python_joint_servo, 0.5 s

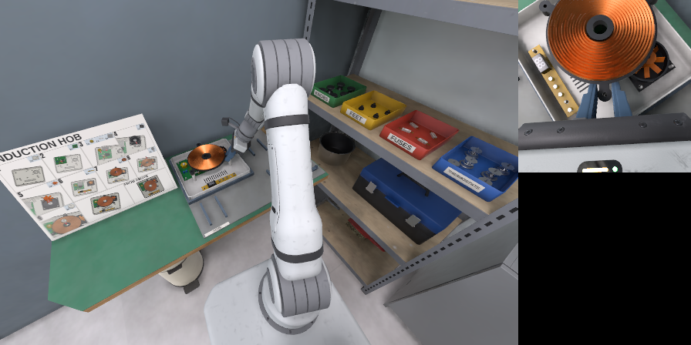R joints 15 32 107 48 47 -118, 606 -15 64, 21 51 -83, 93 -38 0, 19. Torso joints 419. Base. Camera -4 118 648, 60 -27 -75, -41 -91 0
arm.servo_j([0.254, 0.564, 1.868, 0.842, 0.825, -2.063])
arm.gripper.move(0.019)
torso.move(0.419)
base.move(0.000, 0.000, 0.000)

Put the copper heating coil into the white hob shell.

arm.servo_j([0.258, 0.584, 1.875, 0.871, 0.813, -2.101])
arm.gripper.move(0.009)
